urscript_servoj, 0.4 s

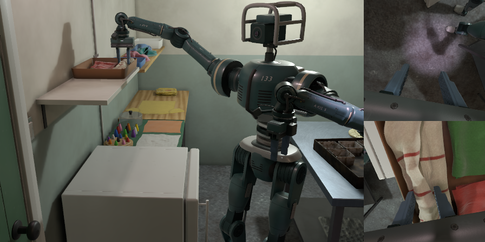R joints -19 127 10 45 -56 106 103, 366 -633 487, 0 0 -100, 72 -69 -1, 35. L joints 73 70 -55 121 95 -109 -36, 368 310 294, 0 -1 -100, -100 -8 0, 56. Torso joints 502. Base. Camera 1318 919 773, -62 -72 -32, -76 65 0
servoj([-0.3279, 2.2238, 0.1709, 0.7815, -0.9742, 1.8542, 1.7999]) # right
rq_move(173) # right
servoj([1.2797, 1.2176, -0.9671, 2.1038, 1.6592, -1.9023, -0.6200]) # left
rq_move(125) # left
set_torso([0.502])
set_base([0.000, 0.000, 0.0000])

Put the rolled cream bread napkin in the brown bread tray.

servoj([-0.3712, 2.2601, 0.1877, 0.6916, -0.9530, 1.8962, 1.7573]) # right
rq_move(166) # right
set_base([0.000, 0.000, 0.0004])
